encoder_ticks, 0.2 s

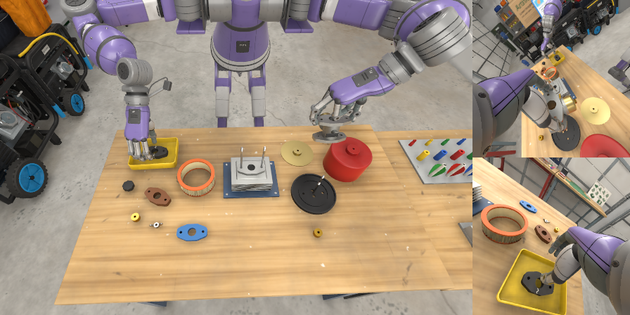R joints 124 79 -103 124 50 -59 63, 495 -303 74, 1 0 -100, 100 -9 1, 50, tips 15 14 125, 21 79 125, 4 79 126, -13 80 122. L joints 129 49 -80 77 123 -87 -57, 547 194 244, 0 0 -100, -1 100 0, 76, tips 15 -3 125, 23 -95 127, 7 -93 125, -10 -43 56. Torso joints 341. Base. Camera 939 -57 631, -59 2 -81, 3 100 1
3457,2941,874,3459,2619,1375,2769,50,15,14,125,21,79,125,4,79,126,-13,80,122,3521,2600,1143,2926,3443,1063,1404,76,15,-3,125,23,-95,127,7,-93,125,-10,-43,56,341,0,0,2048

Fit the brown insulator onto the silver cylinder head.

3441,2819,884,3360,2595,1315,2894,50,15,15,125,21,79,125,4,79,126,-13,80,122,3522,2602,1143,2930,3444,1063,1406,61,15,-22,125,22,-94,127,6,-79,125,-10,-43,56,341,0,0,2048
